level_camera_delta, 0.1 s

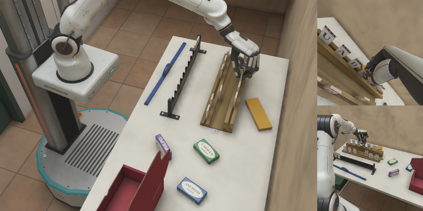R 334 1002 1041, -2 94 -35, 95 -9 -30, 5, tips 21 50 177, 34 76 179, 9 77 178, -14 57 94, -30 55 84. Base. Camera 1118, -2 75 66, 100 2 0

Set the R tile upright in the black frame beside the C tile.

R500498500500500500495t500508497i499496498m500499498r500500498l500500499
